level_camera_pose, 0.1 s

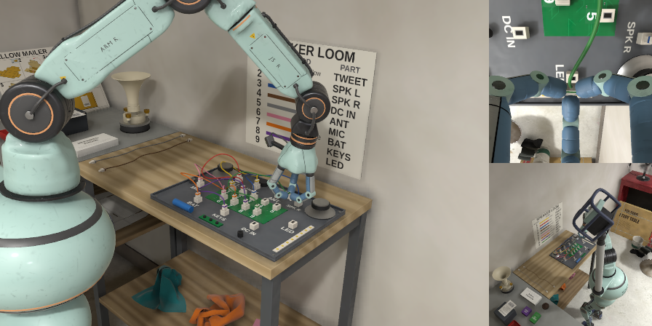R 118 518 1010, -13 98 12, 95 9 31, 8, tips 0 -12 132, 11 7 132, -8 5 131. Base. Camera 603, 1 39 92, 100 -2 0
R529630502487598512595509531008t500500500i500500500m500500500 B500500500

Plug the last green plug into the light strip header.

R529632502487599512595508531000t500511492i487489489m507495495
